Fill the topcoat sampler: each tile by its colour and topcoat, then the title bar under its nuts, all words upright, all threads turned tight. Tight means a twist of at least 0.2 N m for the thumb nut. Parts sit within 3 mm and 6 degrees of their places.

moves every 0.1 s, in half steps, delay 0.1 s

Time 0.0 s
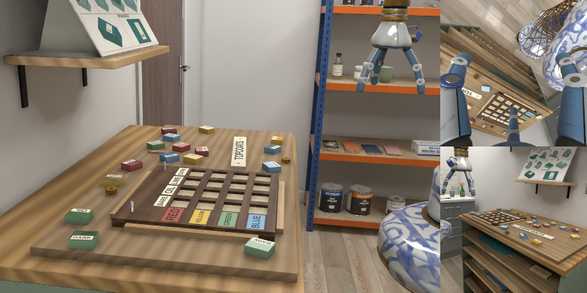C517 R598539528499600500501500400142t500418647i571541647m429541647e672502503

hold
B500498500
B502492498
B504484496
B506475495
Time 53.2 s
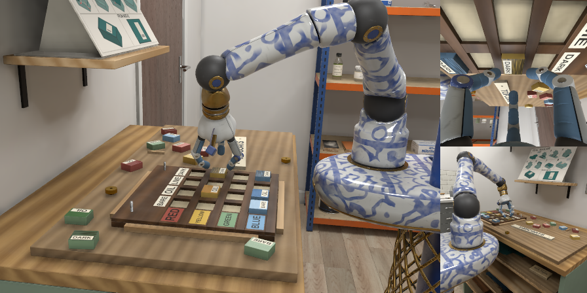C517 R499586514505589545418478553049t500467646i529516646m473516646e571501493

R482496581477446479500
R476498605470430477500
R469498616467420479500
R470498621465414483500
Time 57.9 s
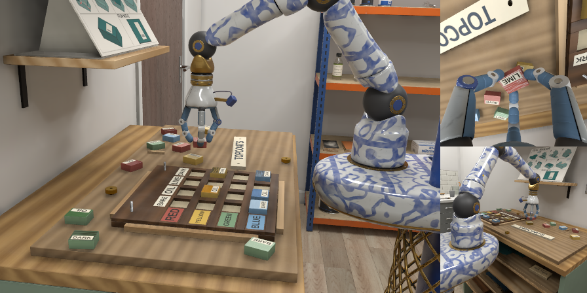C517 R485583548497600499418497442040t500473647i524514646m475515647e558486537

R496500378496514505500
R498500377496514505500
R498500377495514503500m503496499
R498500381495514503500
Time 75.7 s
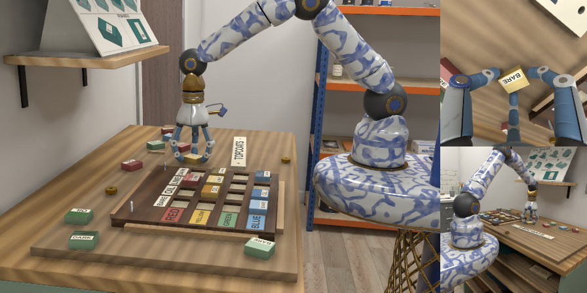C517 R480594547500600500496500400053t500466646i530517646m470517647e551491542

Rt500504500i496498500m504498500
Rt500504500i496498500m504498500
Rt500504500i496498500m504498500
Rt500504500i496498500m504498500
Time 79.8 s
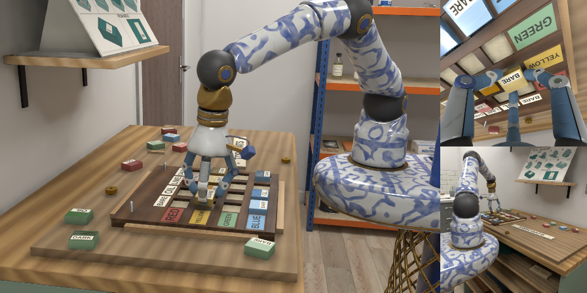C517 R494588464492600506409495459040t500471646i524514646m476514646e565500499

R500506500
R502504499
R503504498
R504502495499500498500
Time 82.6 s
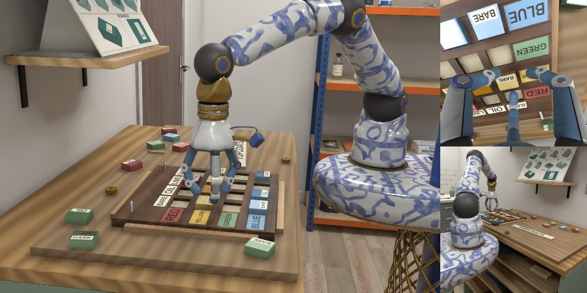C517 R498585459500600498427498431051t500466646i529516646m471517646e563499503

R541500442501402502500
R539500443500402500500
R538500441500402500500
R539500443500402500500
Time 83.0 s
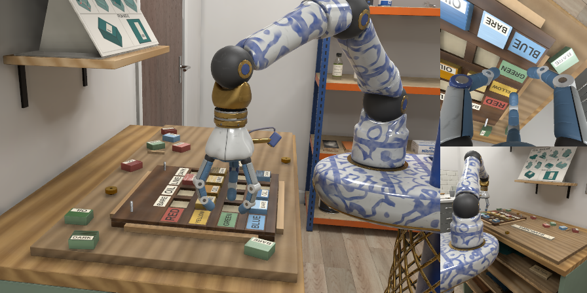C517 R506585446500600499491499400053t500465646i530517646m470518646e564500500

R539500443500402500500
R539500443500402500500
R539500443500404500500
R535500451500414500500
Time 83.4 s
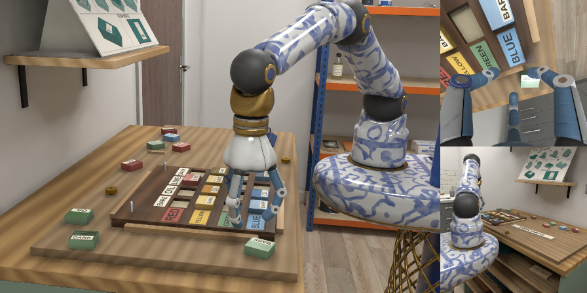C517 R515585434500600500561500421053t500465646i530517646m470518646e564503496

R527500458500430500500
R518500473500454500500
R510500486500476500500
hold
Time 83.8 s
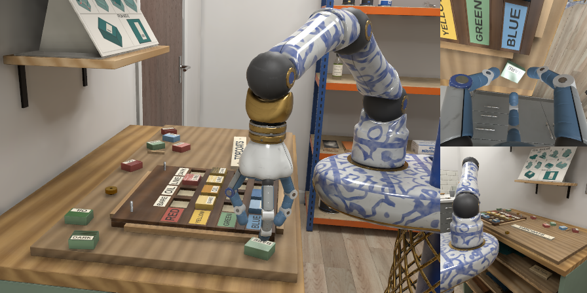C517 R520585426499600501589501455053t500465646i530517646m470518646e564508493

hold
R498498501500500500500
hold
hold
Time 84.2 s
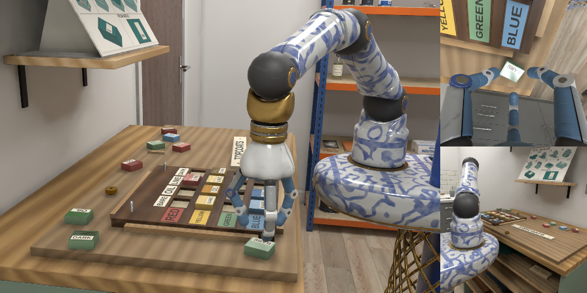C517 R520585426499600501590501457053t500465646i530517646m470518646e564508493

R500504500
R498508501499502498500
R497520499e501506494
R494530499499502498500
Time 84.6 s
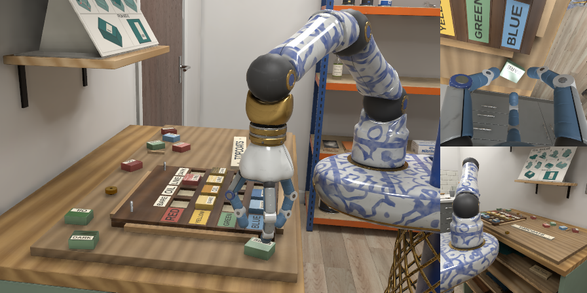C517 R520586426500600500590500456053t500465646i530517646m470518646e564508492

R497534499
R498532501498502501500
R500522500
R500512500
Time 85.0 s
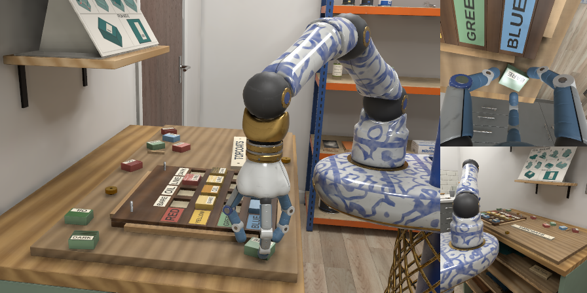C517 R519594425500600500589500455053t500465646i530517646m470518646e563510491

hold
hold
R500498500
Rt500504500i496498500m504498500
hold
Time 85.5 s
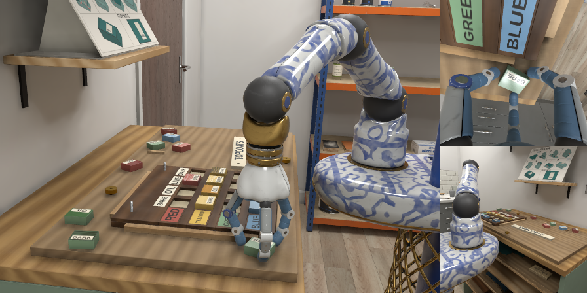C517 R519595425500600499589500455053t500465646i530517646m470518646e563511491

Rt500504500m504497500
Rt500504500i496498500m504497500
Rt500504500i496498500m504497500
Rt500504500m504498500
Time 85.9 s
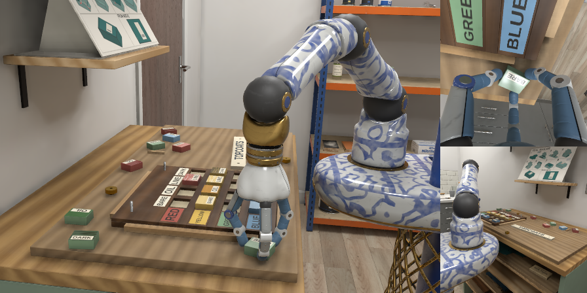C517 R519595425500600499589500455043t500471646i526515646m474515646e563511491

Rt500499500i499500500m501500500
Rt500502499i497498499m504498499
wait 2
R500490500m503499499
R500478500500502500500
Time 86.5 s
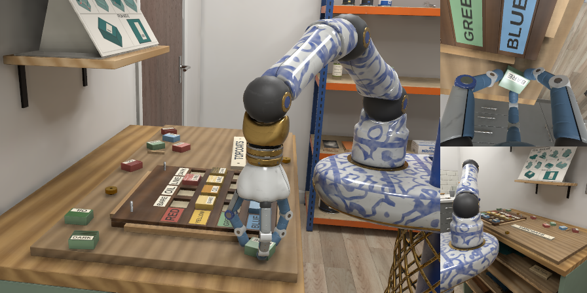C517 R519595425500600499589500455040t500472646i525514647m476514647e563511491

R499458506500506500500i496499499
R496446515500514500500
R488456539498536501500
R481476565498558504500
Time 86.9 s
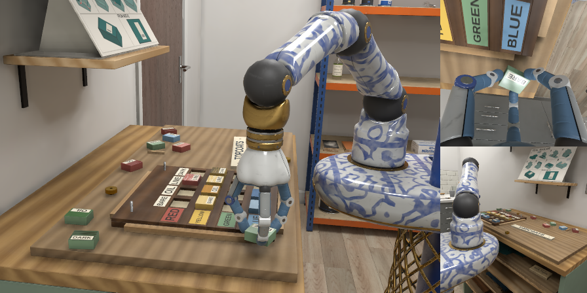C517 R519587427500600499587500451040t500472646i525514647m476514647e564507493

R475488586496578505500
R471496598494592506500
R467498603493598504500
R469498598492594503500e524460537
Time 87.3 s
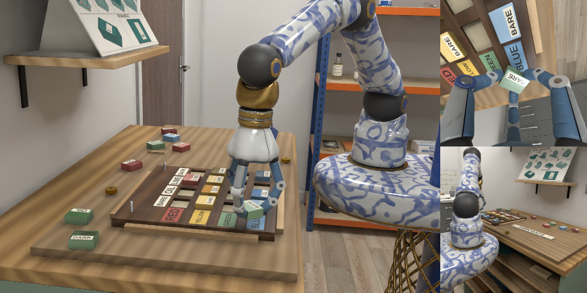C517 R513583444495600497548499412040t500472646i525514647m476514647e568494503

R475500579494576502500
R484500556496554501500
R490506533498530501500
R497512514
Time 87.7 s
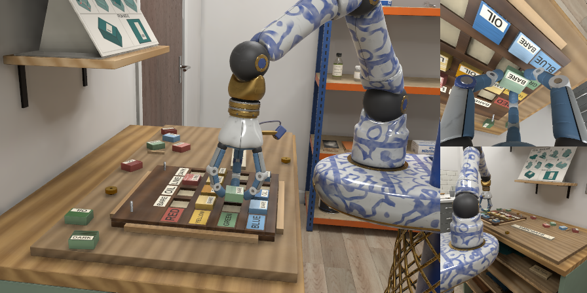C517 R508583461492599494493494400040t500472646i525514647m476514647e572488510

R499514503500502500500
R500516500
hold
R502504499t500501500
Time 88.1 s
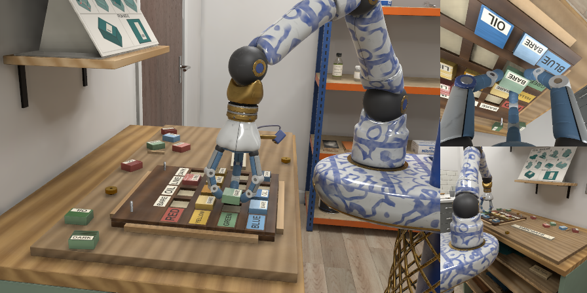C517 R507586463491599494487493401040t500472646i525514647m476514647e571488510

hold
R500500500
hold
R498504501497500502500
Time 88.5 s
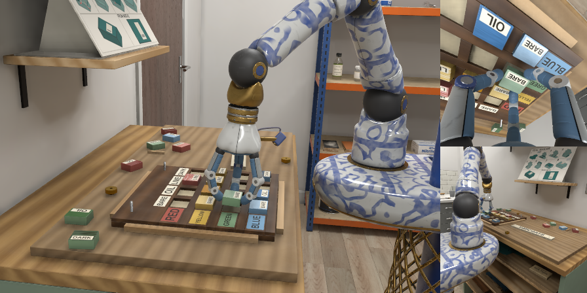C517 R507587463491599494488493401040t500472646i525514647m476514647e571488510

R498508504495500503500
R499506503
R500506500
R500506500
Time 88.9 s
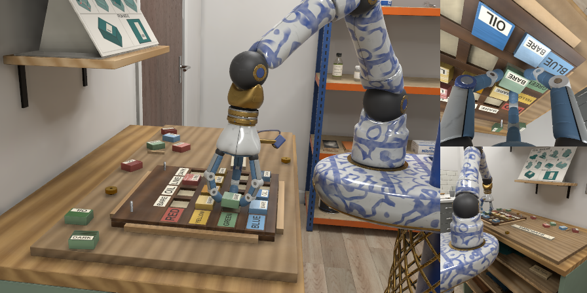C517 R507588463490599492488491401040t500472646i525514647m476514647e571488510

R501506502
R502502503
R505500504
R502502503504500495500
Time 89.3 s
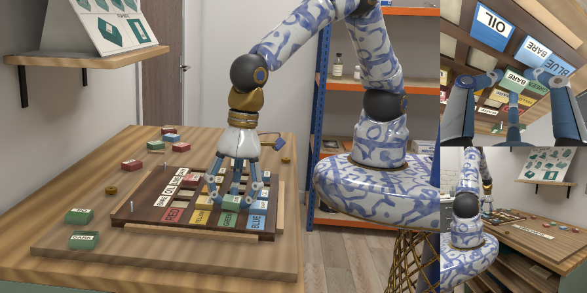C517 R507589463490599492488491401040t500472646i525514647m476514647e571488510

R497504499508500490500
R495506496508500487500
R495504496507500488500i497499499
R496502498
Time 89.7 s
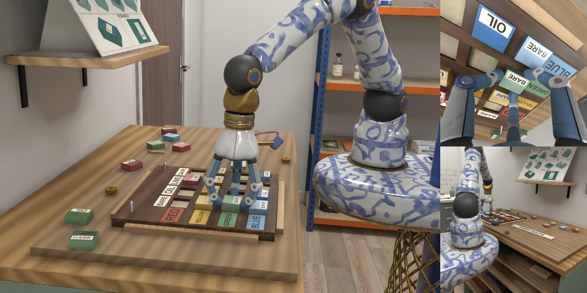C517 R507590463496600497487496401040t500472646i524514646m475514647e568491508

R499502498501500497500
R500498500
hold
hold
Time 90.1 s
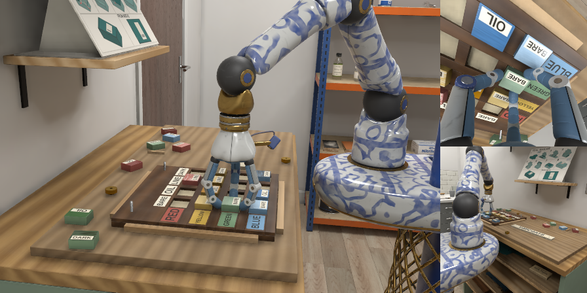C517 R507591463499600498487498401040t500472646i524514646m475514647e566492507

R500500500
Ri499499500m502499500
R499500498500498500500t500501500i499500500m500500501
R499498498t500499500i501501500m499501500
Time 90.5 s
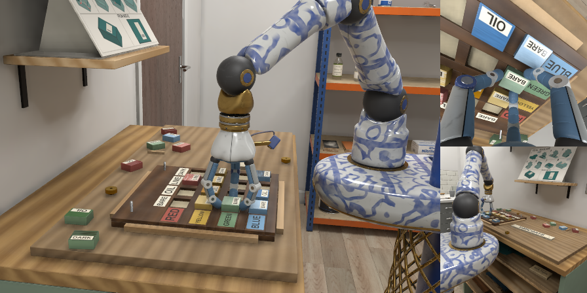C517 R507591463499600498487498401040t500472646i525514647m475514647e566492507

Rt500498500i501501500m498501500
R500494500t500498500i502501500
R500490500i501501500m498501500
R501484502m498501500
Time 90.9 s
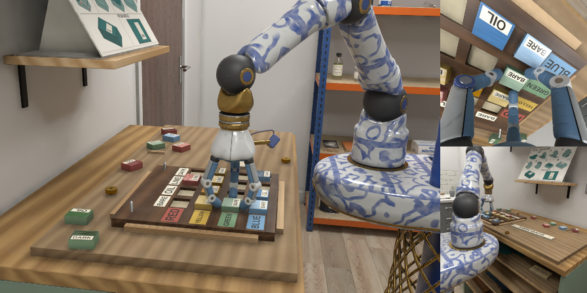C517 R507590463499600498488498401044t500470646i526514647m474514647e566492507

R499480503t500499500m499501500
R496474515498500501500
R489472534498498504500
R479476562494496506500t500495500i504503500m497502500
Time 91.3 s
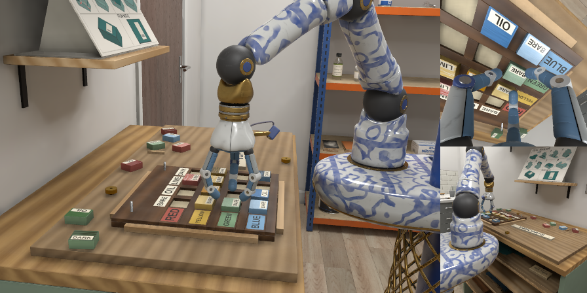C517 R506585465498600497488497401046t500469646i527515647m473515647e567490509

R469488590494494509500
R461498612492492510500
R457500617491492511500t500499500
R454500619492492513500e501480557
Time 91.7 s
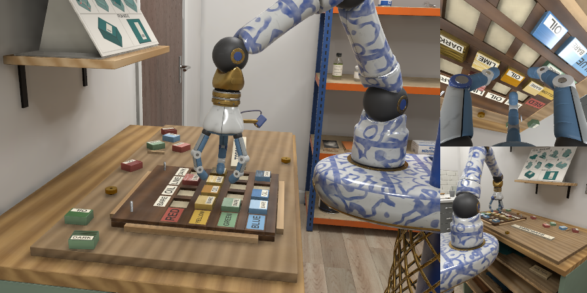C517 R498583485492599492494491401054t500465647i530518647m470517647e569484520

R452500620493492514500e497486553
R451500619492492513500e490490554
R449500618492492513500
R446500617493492514500
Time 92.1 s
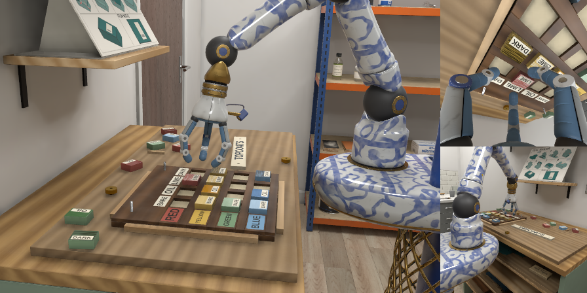C517 R488583511483597484501484401054t500465647i531518647m470517647e568481533

R445500616493492514500
R442500615493492514500
R438500613491492516500
R437500611491492516500
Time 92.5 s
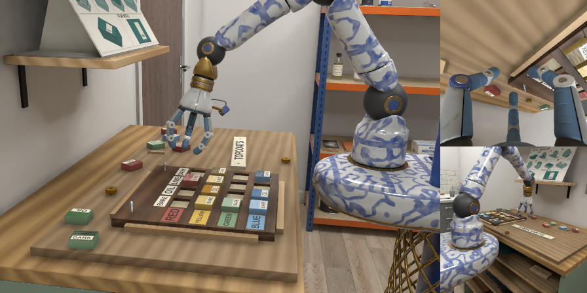C517 R475583536474594478509479403054t500465647i531518647m470517647e562482546

R434500611493492514500
R430500608494492516500
R428500605494492516500e457548562
R433500597494494516500e459552558
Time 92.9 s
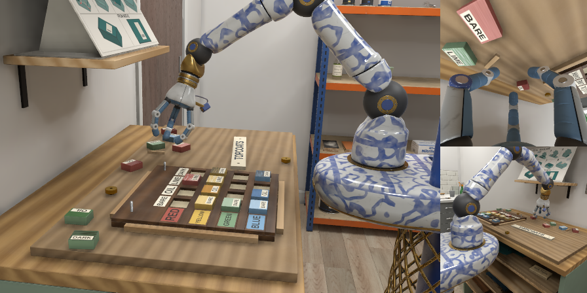C517 R460583560466589471517475405054t500465647i531518647m470517647e553489560

R437500582494496513500
R453500560495496511500
R472500533
R487500513501500504500
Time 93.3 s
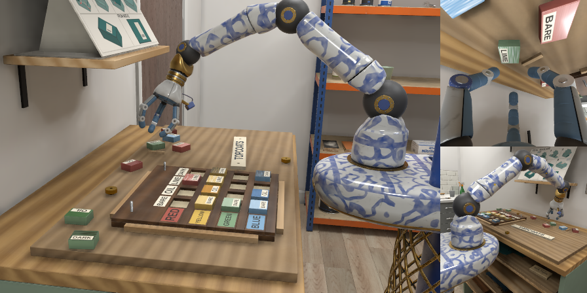C517 R448583575461585466523473407054t500465647i531518647m470517647e546501572

hold
hold
hold
hold
hold
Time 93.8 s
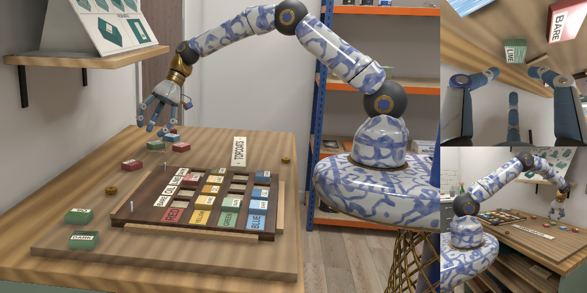C517 R447583576459585466523474406054t500465647i531518647m470517647e545502573

R501502502
R503508501
R506520501499500498500
R507530500501500497500
R506534501
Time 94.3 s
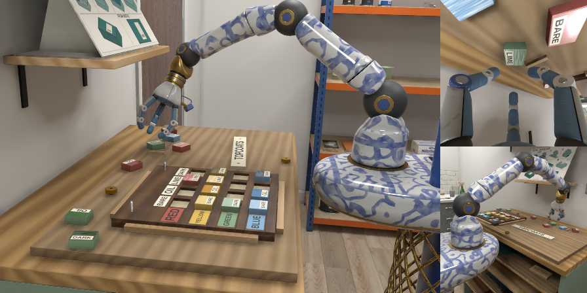C517 R448585577460585466523474406054t500465647i531518647m470517647e545502573

R504534499
R503524501
R500512500
R500504500
